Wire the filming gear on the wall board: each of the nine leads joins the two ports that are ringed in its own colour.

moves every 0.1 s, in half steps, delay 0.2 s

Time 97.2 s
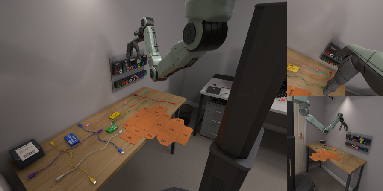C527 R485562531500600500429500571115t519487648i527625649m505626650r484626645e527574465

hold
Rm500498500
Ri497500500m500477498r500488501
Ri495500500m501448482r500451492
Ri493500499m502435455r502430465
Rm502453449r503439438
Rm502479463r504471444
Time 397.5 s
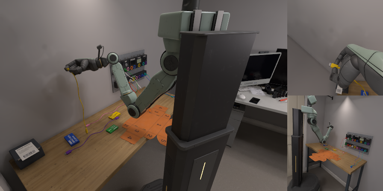C527 R404563445445524420417500556001t524541628i524569630m508554575r486552567e495627447

R577500570495508503500
R579500568497508503500
R581500568497508503500
R580502567499508502500
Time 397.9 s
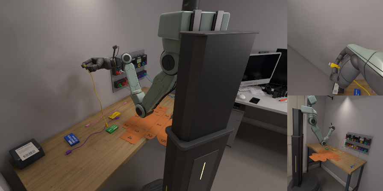C527 R421563460439520423422500562001t524541628i524569630m508554575r486552567e507630452

R580500567499510502500
R581498565499510502500
R584500562500510500500
R584500562500512500500
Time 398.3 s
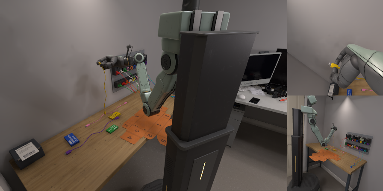C527 R438563475433518428427500568001t524541628i524569630m508554575r486552567e518631456

R585500561499514502500
R586500559500516500500
R588500558500518500500
R590500555500518500500
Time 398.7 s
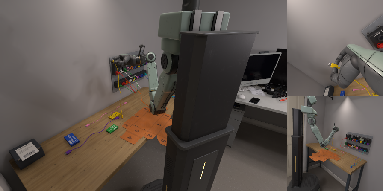C527 R457564489425518436435500576001t524541628i524569630m508554575r486552567e529632460

R590500552500520500500
R591500547500522500500
R594502544500524500500
R595502543500526500500
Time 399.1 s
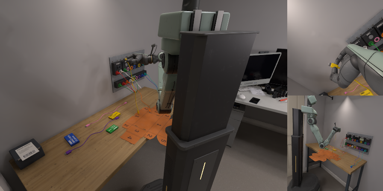C527 R477564501416517449448500586001t524541628i524569630m508554575r486552567e540632460

R596502539500528500500
R597502534498530499500
R597502531498532499500
R597502529500532500500
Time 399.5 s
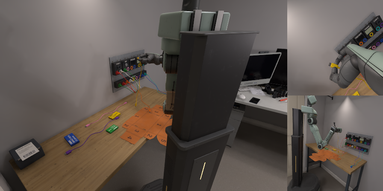C527 R498564510407517468468500595001t524541628i524569630m508554575r486552567e551633457

R597504526500532500500
R592504522500530500500
R585504518500530500500
R576504516500528500500
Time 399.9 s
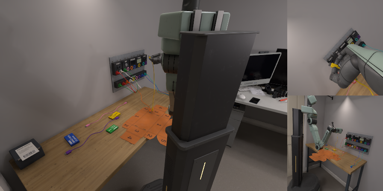C527 R518565517402517492492500600001t524541628i524569630m508554575r486552567e559633452

R568504514500524500500
R557502510501520498500
R550504509501518498500t502526484i505476484
R535520509500516497500t502523486i505478486
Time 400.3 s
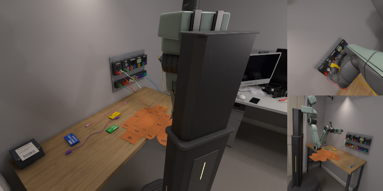C527 R534566520402517510510500599001t524541628i524569630m508554575r486552567e564634448

R519538509498514496500t501519489i504481489m500501498r500501499
R506548508498512493500t501515492i503485492r500501498
R498550506498510493500t501512494i502488494r500501499
R488554508497508492500m500500501
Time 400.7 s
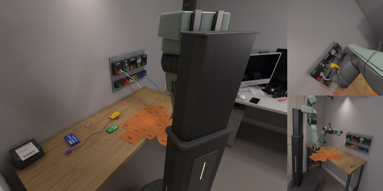C527 R539573523404521521521500598002t523541628i525569630m508555574r486552566e561637442

R482558511496506489500r500500501
R479562521497504485500t502514493i503487493
R477568536494506482500m500499501r500499501
R478570550493508478500
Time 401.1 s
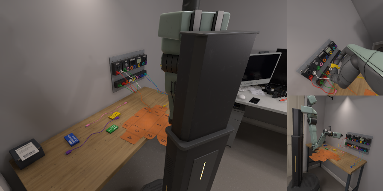C527 R536586526407529525526500597003t523540628i524569630m508555575r486553566e554640436

R478572555493510475500t502517491i502484490
R479572558493510475500t502520489i502481488
R479572558493510475500t502523487i503479486
R477572560491512474500t503526485i505477485
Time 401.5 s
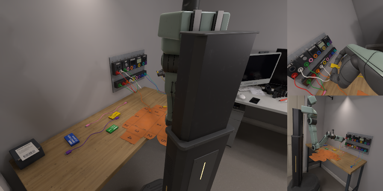C527 R531603538416546528531500595002t523540628i524569630m508554575r486552567e549641436

R477572560491512474500t504528482i506475482
R479572561490512475500t504528483
R479572561490512475500
R477572563491510477500
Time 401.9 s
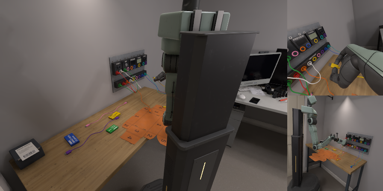C527 R527620551428563530538500592001t523541628i524569630m508554575r486552567e545640439

R475570566491508479500
R474568567492508482500
R475566568493510483500
R474564570493508483500
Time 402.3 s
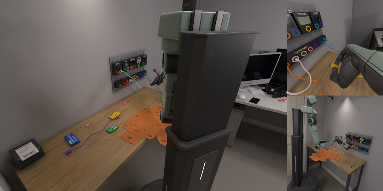C527 R522637565441575528544501590001t523541628i524569630m508554575r486552567e541638445

R472564571495508485500
R472564571493508486500
R471564570493506486500
R474562570495506488500
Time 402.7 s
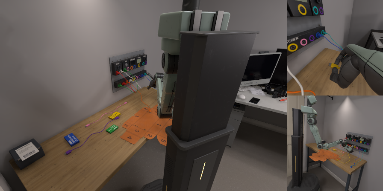C527 R516652580451583526548501588001t523541628i524569630m508554575r486552567e537634456

R474562567495508488500
R474556557495506490500
R475552547498504493500
R478546534500504494500
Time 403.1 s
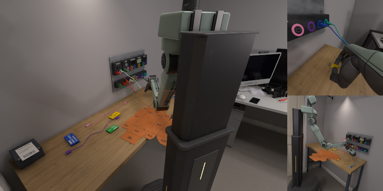C527 R510666594460589523551501586001t523541628i524569630m508554575r486552567e532627468

R479538521
R481532516
R485528511
R489516506
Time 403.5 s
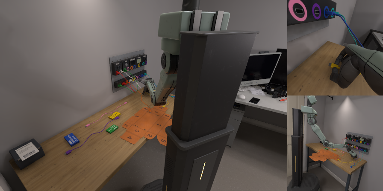C527 R506676600462590523552500585001t523541628i524569630m508554575r486552567e529622474

Rt504526483i506476483
R500500500t503523486i505479486m500501499r500501499
Rt503519489i504482489m500501497r500501498
Rt501513493i502487493m500501498
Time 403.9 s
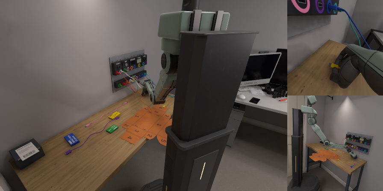C527 R505678601462590523552500585001t523541628i524569630m508554575r486552567e528621475

Rt500505498i501495498m500499500r500499500
Rt500501500i500499500m500499502r500499501
Rt501500500i500500499
Rt500500499i500500499r500500501
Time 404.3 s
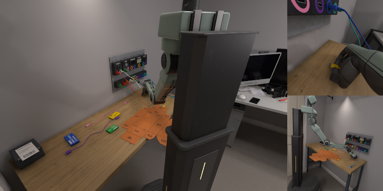C527 R505678601462590523552500585003t523540628i524570631m508554574r486552566e528621475

Rt500499499i500500499
Rt500498499i500502499
Rt500495500i499506499m500499504r500499503
Rt499494501i499507500m500499507r500498506
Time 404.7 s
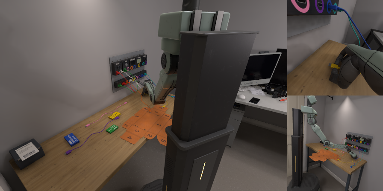C527 R505678601462590523552500585006t523538628i524572630m508554575r486552567e528621475

Rt499497501i499505501m500501508r500499508
R501498498t499501501i500501501m500500507r500499507
R507484495m500500507r500499506
R514470491r500499505
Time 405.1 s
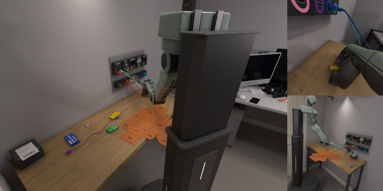C527 R505678601462590523552500585013t522533629i523578630m508554584r486550575e528621475

R524472484m500499504r500499503
R533484481
R523496486
R508498497
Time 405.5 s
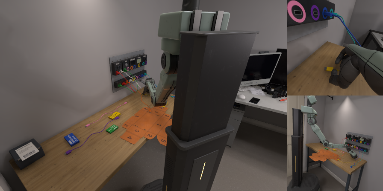C527 R510673597462590524552500585010t522535629i524577630m508552589r487549579e531625471

hold
hold
R496504502500492500500t500501500i500499500
R493506505500482500500t500499500
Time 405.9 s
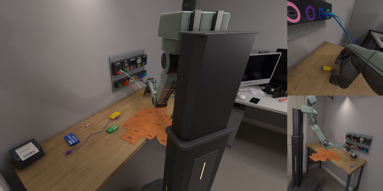C527 R511673597462590523552500585010t522535629i524577630m508552590r487548579e531625470

R491508508500474500500t501505498i501495498m500500499r500500499
R488508511500470500500t500501500i500499500m499500500r500500501
R489512509500474500500t500501500i500499500r500500501
R493516505499482502500t501507498i501493498m500500498r500500498
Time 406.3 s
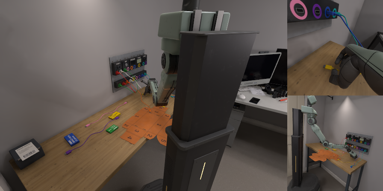C527 R508675598459590516536500593006t523538628i524574629m508552589r487548579e533623474

R497520503t500499500i500500501m500501500r500500499
R500520500502498501500t500501500i500498500
R498514499t499497502i499504502m500500502r500500501
Rr500500501
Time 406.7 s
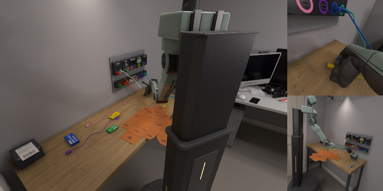C527 R507678599457589513528500596004t523539628i525571629m508553589r487548579e534621476

hold
hold
Rt500503501i501496500
Rt500505501i501495500
hold
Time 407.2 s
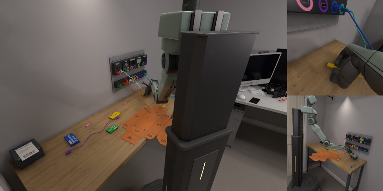C527 R507679599457589513528500596005t522539628i524574631m508552590r487548579e534621476

Ri500495500
Rt499500499i500498499
R500506500t500504497i501494496m500500497r500500498
Rt501508495i502491494m500499496r500500496
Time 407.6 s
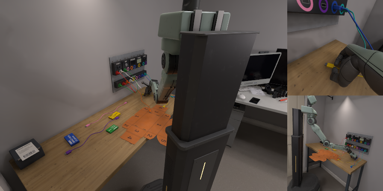C527 R507678599457589513528500596000t523542629i524570632m508552590r487548579e534621476

Rt501510495i502490494
Rt501511495i502489494m500500496r500500496
Rm500500496r500500497
Rm500500496r500500497
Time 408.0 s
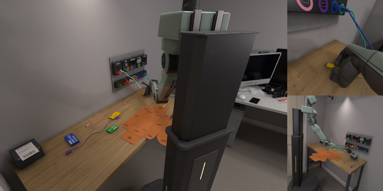C527 R507679599457589513528500596000t523542628i524569631m508551586r487548575e534621476

Rm500500496r500501497
hold
R503494497m500500496r500501497
R511476494
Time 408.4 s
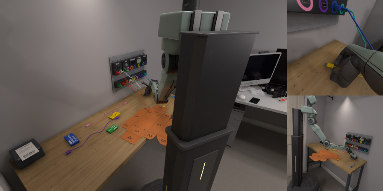C527 R507679599457589513528500596000t523542628i524569631m508552580r487549571e534621476

R523456488500508500500t501509496i502491495m500501497r500501497
R535444475500518500500t500506498i501494497m500501498
R544440464500526500500t500507497i501492496m500502498r500501498
R551438457500534500500t501508496i502491495r500501499
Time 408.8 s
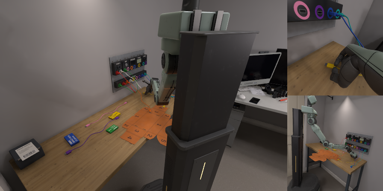C527 R512671596458589516534500594000t523542628i524569631m508553577r486550568e535625471

R552434452500538500500t501510496i502490495
R545430449499538502500t501511495i502489494
R530426447499532502500
R509424444498522499500t502510495
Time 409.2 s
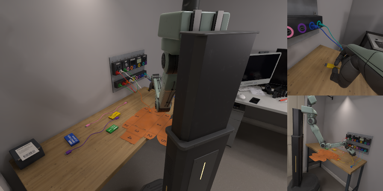C527 R523656586463589527558500581001t522542629i524570631m508554576r486551567e536631461

R486426446498514499500
R463432457
R444442476
R432460502
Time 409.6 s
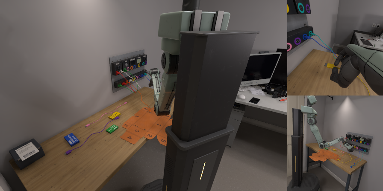C527 R521640575466589532568499574001t522542629i524569631m508554576r486551567e533633457

R429478523
R433492537t501509495i502490494
R438498541t501509496
R439500543
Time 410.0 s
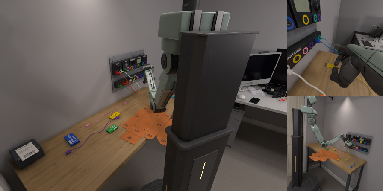C527 R507634578467589531567500574001t522542629i524569631m508554576r486551567e526629464

R445502539t501510495i502489494
R457502534
R469500523t502510495
R485500511
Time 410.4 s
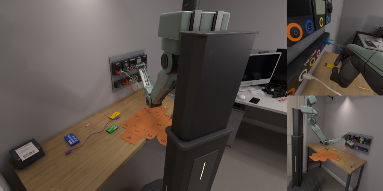C527 R495635587467589530567500574001t522542629i524569631m508554576r486551567e520623471

Ri502490494
R501498498t501506497i501493496r500501500
Rt501504498i501495497
hold
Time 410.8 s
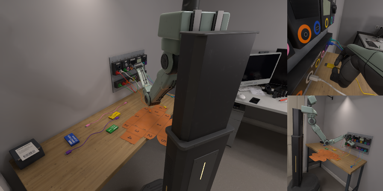C527 R493635588466589531567500574001t522542629i524569631m508554576r486552567e519622472

R495502503
R481504513503502503500
R473504519
R480502514
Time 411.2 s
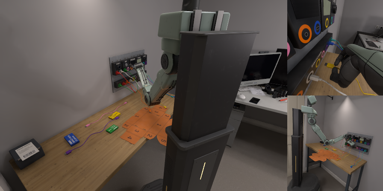C527 R491635590466588532568500574001t523542629i524569631m508554576r486552567e518621472

R489500506
R496498502
hold
hold
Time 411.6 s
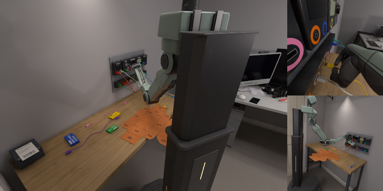C527 R488635592466588532568500573001t523542629i524569631m508554576r486552567e516620474

hold
R499500502
R497500503
R496500505
R495500503
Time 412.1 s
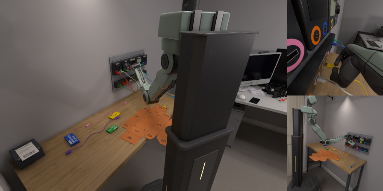C527 R488635592466588532568500573001t523542629i524569631m508554576r486552567e516619474

R494498500
R494496500i501494497
R493494499t500506497i501493496
R493494499t501507497i502492496
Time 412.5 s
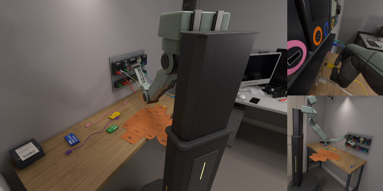C527 R487635593466588532568500573001t523542629i524569631m508554576r486552567e516619474

R493494499t501508496i502491495
Rt502509496i502490495
Rt502511495i502489494
R496502502
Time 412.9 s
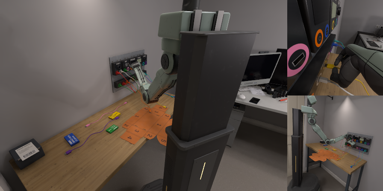C527 R487634592466588532568500573001t522542629i525569631m508554576r486552567e516619474

R496504505
hold
hold
R495502503
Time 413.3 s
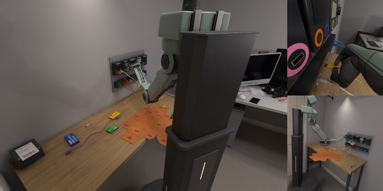C527 R487634592466588532568500573001t522542629i524570631m508554576r486552567e516619475

hold
hold
R500502500
R503500497
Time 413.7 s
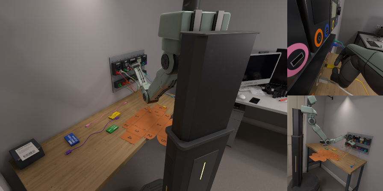C527 R487634592466588532568500573001t522542629i524570631m508554576r486552567e516619475

R504500495t502509496i501490495
R505496497t502505498i501494497
Rt502504498i501495497
hold
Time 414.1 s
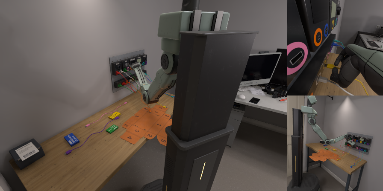C527 R487634592466588532568500573001t522542629i524569631m508554576r486552567e516619474

hold
hold
R497500497
R497498495
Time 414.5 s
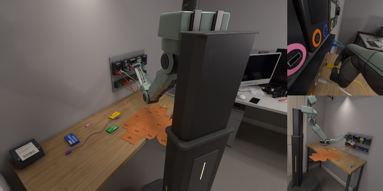C527 R488634592466588532568500573001t523541629i524569631m508554576r486552567e516619474

R495498496
R493498502
R493500505
R496500505
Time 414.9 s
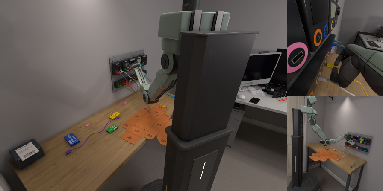C527 R487634591466588532568500573001t523541629i524569631m508554576r486552567e516619474

R495500503
R493500505t500506497i501494497
Rt500508497i501493497
Rt501509496i501492496
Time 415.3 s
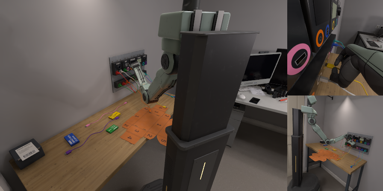C527 R486634592466588532568500573001t523541629i524569631m508554576r486552567e515619474

Rt502510495i502491495
Rt502511495i502490495
Rt502512494
Rt503515493i503487493m500500501r500499501
Rt504524486i504479486
